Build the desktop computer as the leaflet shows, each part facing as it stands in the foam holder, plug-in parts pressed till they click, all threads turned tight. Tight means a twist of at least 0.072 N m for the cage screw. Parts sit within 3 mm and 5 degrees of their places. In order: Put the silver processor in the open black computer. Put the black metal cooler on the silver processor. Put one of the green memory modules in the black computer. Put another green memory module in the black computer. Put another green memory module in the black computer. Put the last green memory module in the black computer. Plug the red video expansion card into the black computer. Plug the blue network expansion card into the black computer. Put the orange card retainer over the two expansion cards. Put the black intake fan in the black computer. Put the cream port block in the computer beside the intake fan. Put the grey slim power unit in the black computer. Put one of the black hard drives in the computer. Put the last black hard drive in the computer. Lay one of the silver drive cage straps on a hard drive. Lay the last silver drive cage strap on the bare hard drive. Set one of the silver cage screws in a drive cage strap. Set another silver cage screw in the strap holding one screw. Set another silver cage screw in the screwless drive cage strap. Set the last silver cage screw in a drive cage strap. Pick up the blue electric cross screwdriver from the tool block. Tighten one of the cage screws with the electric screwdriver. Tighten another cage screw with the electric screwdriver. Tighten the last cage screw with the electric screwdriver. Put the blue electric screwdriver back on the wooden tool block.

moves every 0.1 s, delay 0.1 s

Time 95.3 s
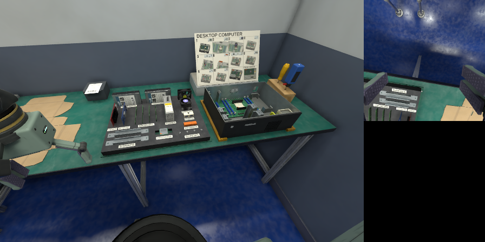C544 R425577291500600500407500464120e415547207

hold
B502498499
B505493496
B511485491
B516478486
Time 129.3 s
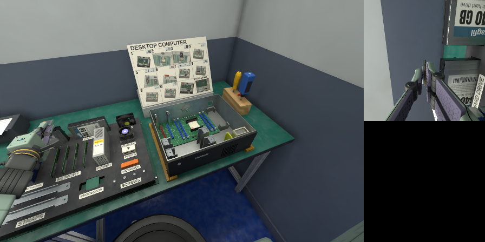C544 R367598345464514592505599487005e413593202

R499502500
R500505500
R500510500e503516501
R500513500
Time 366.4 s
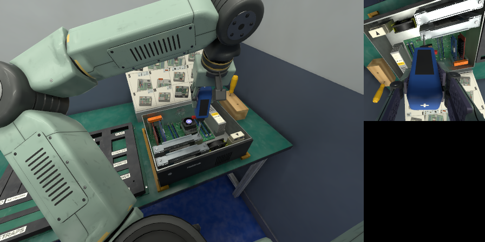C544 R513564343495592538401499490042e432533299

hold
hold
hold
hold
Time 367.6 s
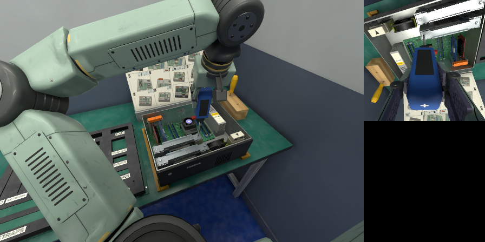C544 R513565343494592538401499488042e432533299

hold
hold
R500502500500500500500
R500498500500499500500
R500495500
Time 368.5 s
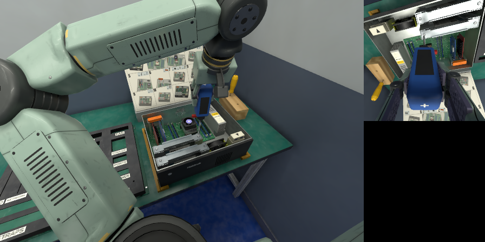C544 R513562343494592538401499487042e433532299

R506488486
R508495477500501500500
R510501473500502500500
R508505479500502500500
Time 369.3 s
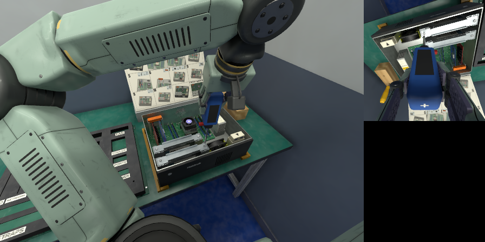C544 R518560331495592538401499489042e434528297

R500502499
R500504499
R500505499500501500500
R500505499
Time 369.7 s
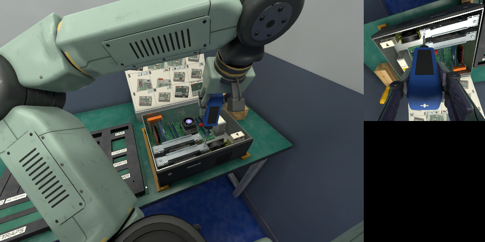C544 R518561331495592538401499489042e434529297

R500505500
R500505500
R500504500
R500506500
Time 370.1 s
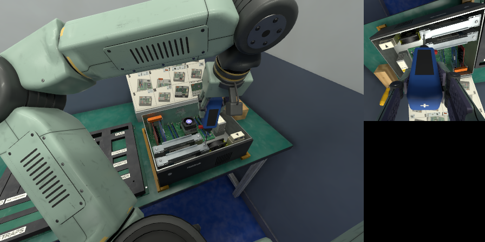C544 R518564331496592538400499490042e433530298

R500508500
R500509501
R500510501
hold
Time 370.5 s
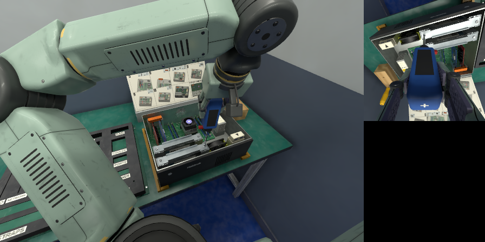C544 R518564331496592539400499490042e433530298

hold
hold
R500509501
hold
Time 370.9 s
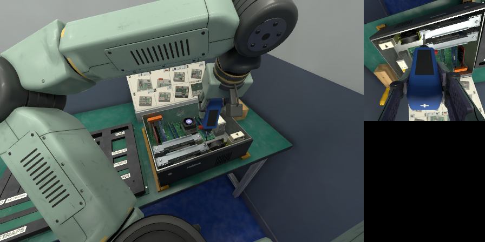C544 R518564331495592539400499490042e433530298

hold
hold
hold
hold
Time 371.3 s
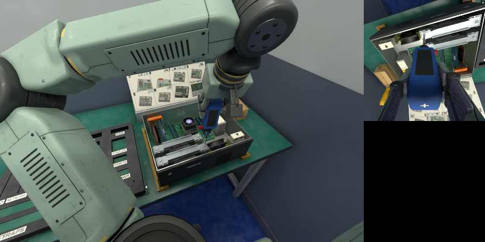C544 R518564331495592539400499490042e433530298

hold
hold
hold
hold
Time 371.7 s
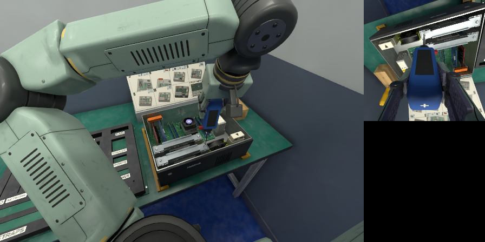C544 R518564331495592539400499490042e433530298

hold
hold
hold
hold
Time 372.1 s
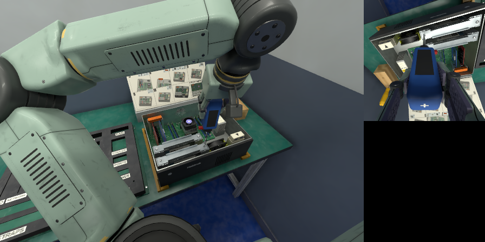C544 R518564331495592539400499490042e433530298

hold
hold
hold
hold
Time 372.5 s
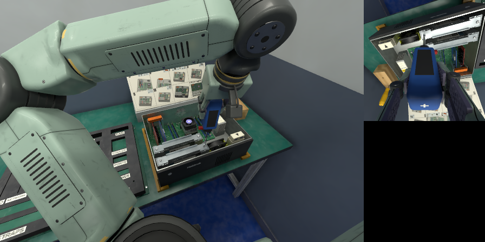C544 R518565331495592539401499490042e433530298

hold
hold
hold
hold
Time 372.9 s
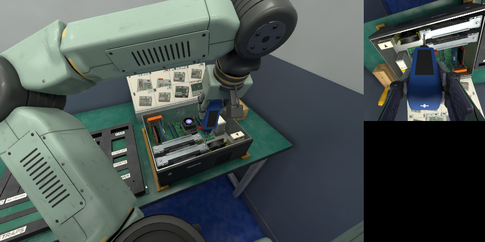C544 R518565331495592539401499488042e433530298

hold
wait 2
R500502500499500500500
R500499500499499500500
R500496500
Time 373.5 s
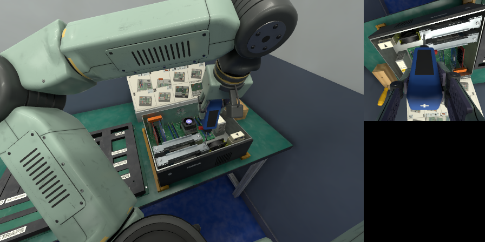C544 R518565331495592539401499488042e434529297

R500492499
R500488499
R499487498
R489487495
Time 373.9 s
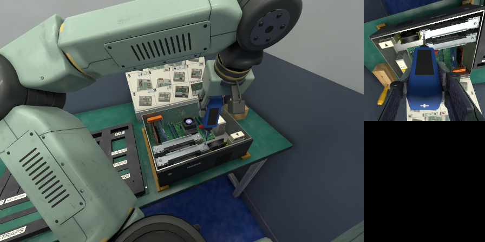C544 R518562331495592538401499487042e434528297

R476488491
R462491486
R453494482500501500500e464523473
R450498480e462520458
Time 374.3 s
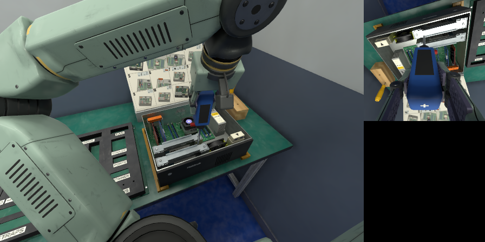C544 R508557327495592538401500487042e427532292

R448500479500501501500e463517444
R451503481e469511434
R457505483499501501500e476508432
R471507488e486505449
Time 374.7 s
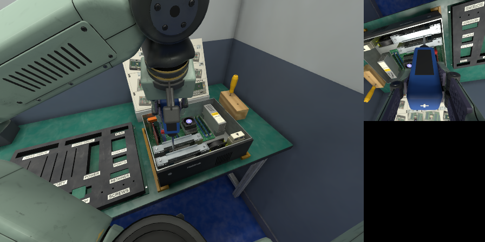C544 R487557319496592539401500489042e412540270

R485507494500500500500e493505471
R494505498e497502487
hold
hold
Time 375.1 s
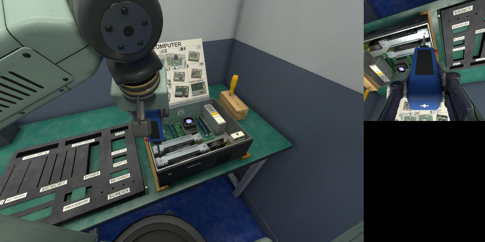C544 R479560316496592539401500490042e408542256

hold
R500502499
R499504499501500500500
R499505500
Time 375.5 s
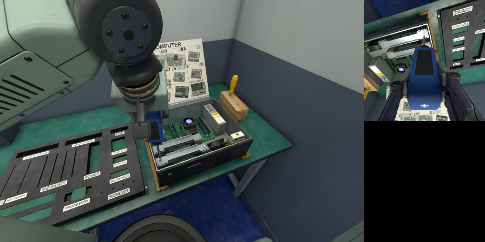C544 R478561315496592539401500490042e408542255

R500505500
R500505500
R500504500
R500504500
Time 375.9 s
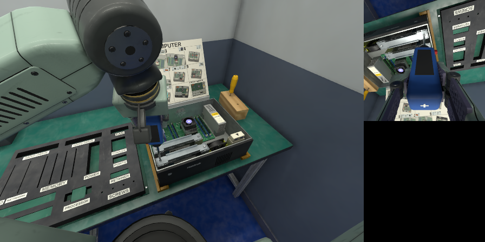C544 R478564316496592539401500490042e407544255

R500506500
R500508500
R500510501
hold
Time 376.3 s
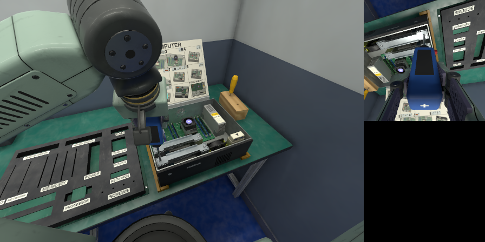C544 R478564316496592540401500490042e407544255

hold
hold
hold
hold
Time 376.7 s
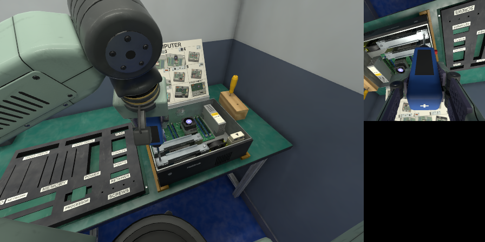C544 R478564316495592540401500489042e407544255

hold
hold
hold
hold
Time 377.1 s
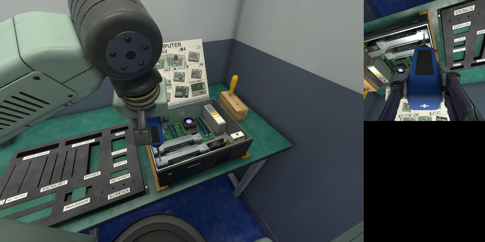C544 R478564316495592540401500489042e407544255

hold
hold
hold
hold
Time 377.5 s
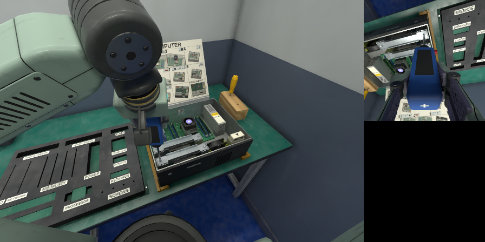C544 R478564316495592540401500489042e407545255

hold
hold
hold
hold
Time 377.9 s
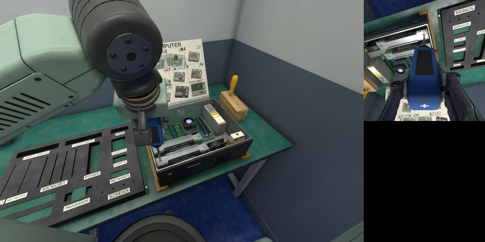C544 R478564316496592540401500490042e407545255

hold
hold
hold
hold
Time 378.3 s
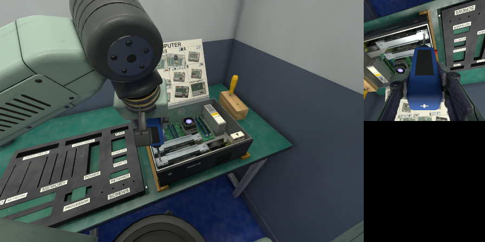C544 R478565316495592540401500489042e406545255

hold
hold
hold
hold
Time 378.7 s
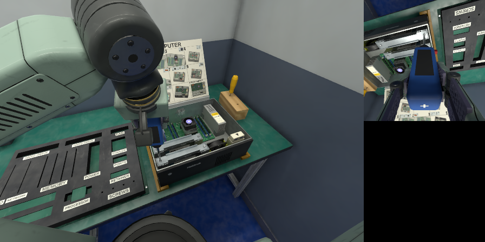C544 R478565316495592540401500488042e407544255

hold
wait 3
R500503500499501500500
R500499500499500500500
R500496500499499500500
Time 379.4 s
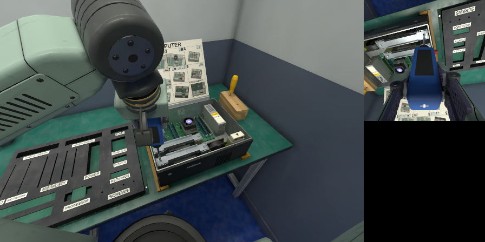C544 R478565316495592540401500487042e407544255

R500493499
R501487499
R502485501
R509485509
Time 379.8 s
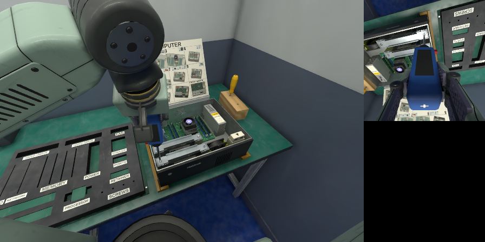C544 R478562316495592539401500487042e408542255

R519485518
R529488528500499501500
R535492535e526472538
R538496537501498500500e527482549
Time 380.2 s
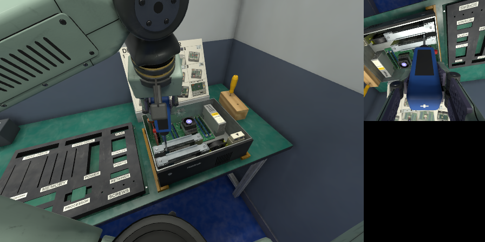C544 R486556323494592538401499486042e414533263

R539498538e527495560
R539500538501499499500e529504563
R540501538501499499500e532502554
R539502538501498500500e535503549
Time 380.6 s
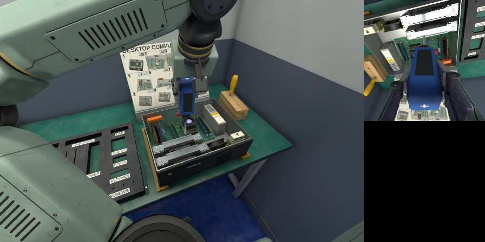C544 R502555339493592538401499484042e426529287

R540502537e537501543
R540503538501499500500e539506542
R539503538e539509538
R539504538501499499500e540506532
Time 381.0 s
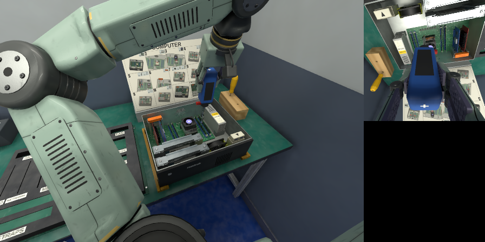C544 R519556355491592538402498482042e442529306

R540505538501498499500e542501525
R540504538
R539504538502499500500
R539504538501499500500
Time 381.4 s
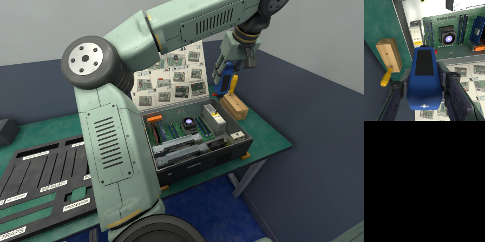C544 R536558371491592537402499479042e461530318

R540504538501498499500
R539505538
R538507538502499500500
R539509538501499500500
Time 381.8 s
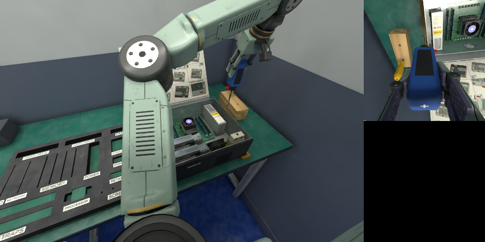C544 R552560387490592537403499477042e482532324

R539511537
R535515533501499500500
R528518527502499500500
R518518518
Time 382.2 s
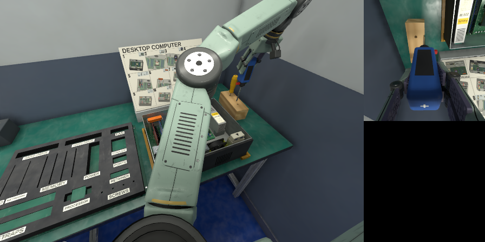C544 R568565402489592537403499475042e509539326

R508514509
R502507503
hold
hold
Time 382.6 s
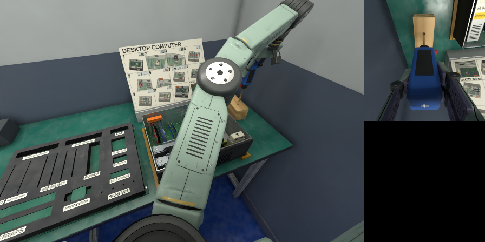C544 R573571407489592538403499475042e517543326

R500500500
hold
R500502500500499500500
R500504500
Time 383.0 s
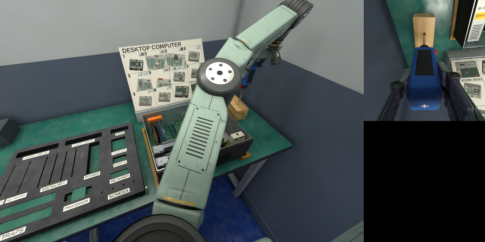C544 R573572408489592538403499475042e517543326

R500509500
R499513500
R499516500
R500517500
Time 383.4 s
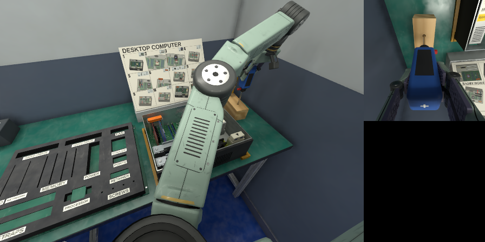C544 R573576408489592538403499474042e515545327

R500520499
R500524499
R500522500
R500517500500500500500
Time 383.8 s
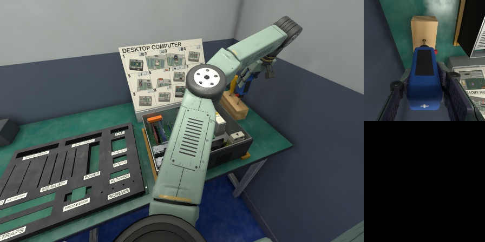C544 R573586408489592538403499474042e511548329

R500511499
R500506499
hold
hold
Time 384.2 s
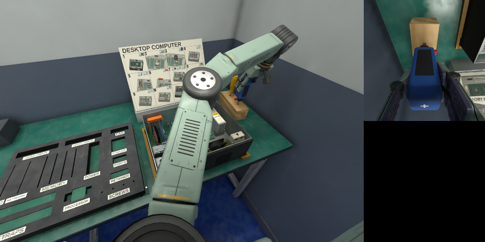C544 R573591408489592539403499474042e509550331

R500500500500500500524
hold
hold
hold
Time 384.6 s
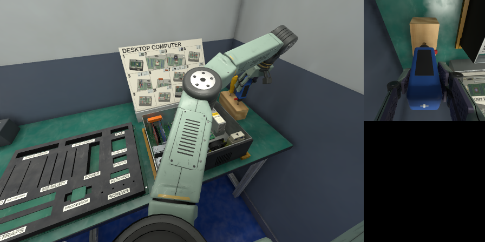C544 R573591408489592539403499474052e508550331

hold
hold
hold
R500496498
R501490496
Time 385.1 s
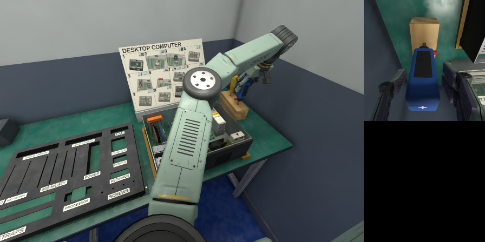C544 R573591408489592539403499474066e508550331

R503480492
R504473488
R504470485
R505470482
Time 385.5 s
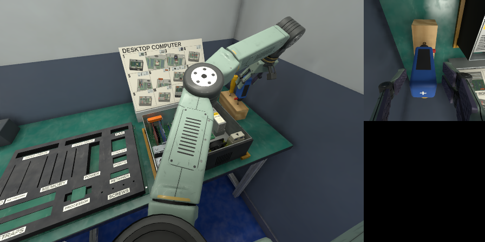C544 R574583404489592539403499474066e509547329

R507472475
R510474469
R510477467
R508482470
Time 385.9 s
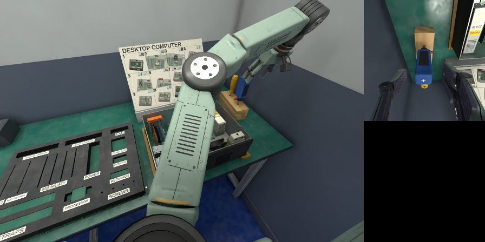C544 R577571394489591539403500474066e509540326

R505488479
R503493487
R502496495
hold
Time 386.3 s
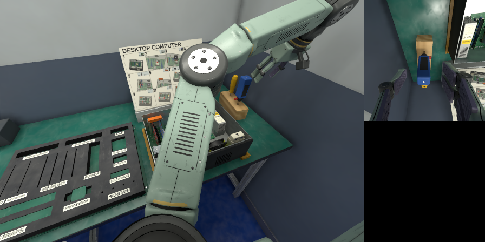C544 R579565384489591539403499474066e508535324

R500500500
hold
hold
hold
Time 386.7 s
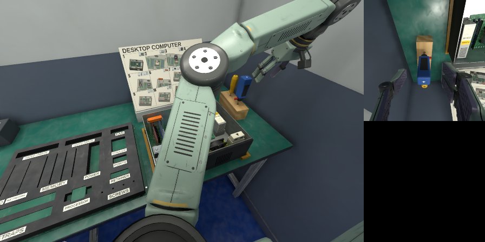C544 R580565384489592539403499474066e508535324

hold
hold
hold
hold
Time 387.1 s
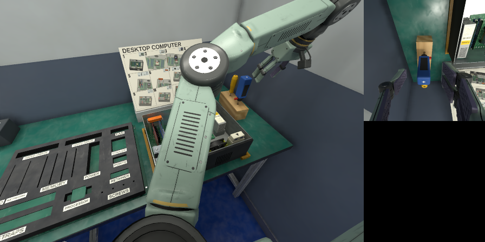C544 R580565384489592539403499474066e508535324

hold
hold
hold
hold
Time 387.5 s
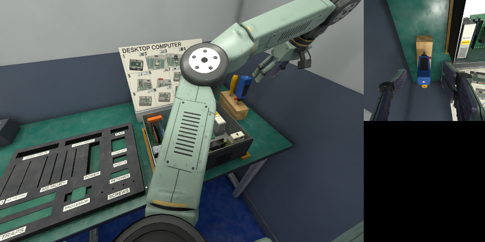C544 R580565384489592539403499474066e508535324

done
